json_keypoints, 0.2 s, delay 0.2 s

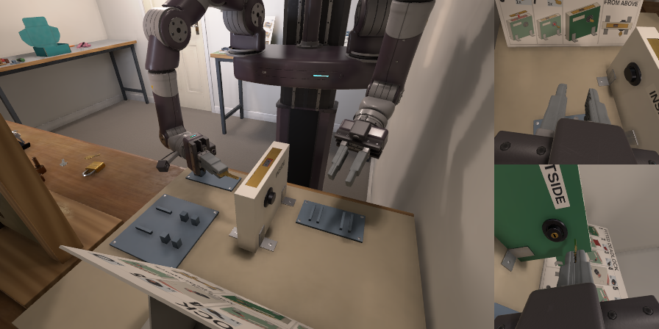R 467 -103 147, 44 89 -6, 3 5 100, 2. L 429 164 166, 77 -27 -58, -33 -94 0, 27. Base. Camera 892 139 491, -77 -31 -56, -36 93 -3
{"right": {"points": [413.8, -210.3, 153.7, 466.7, -103.5, 136.0, 467.4, -102.5, 157.9]}, "left": {"points": [336.1, 196.2, 235.2, 421.0, 141.5, 166.1, 436.6, 186.1, 166.1]}, "base": [0.0, 0.0, 0.000]}

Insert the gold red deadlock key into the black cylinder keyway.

{"right": {"points": [422.7, -212.0, 148.6, 467.4, -100.6, 138.2, 467.4, -100.6, 158.2]}, "left": {"points": [335.6, 196.5, 235.1, 420.5, 141.8, 166.1, 436.1, 186.4, 166.1]}, "base": [0.0, -0.1, 0.000]}
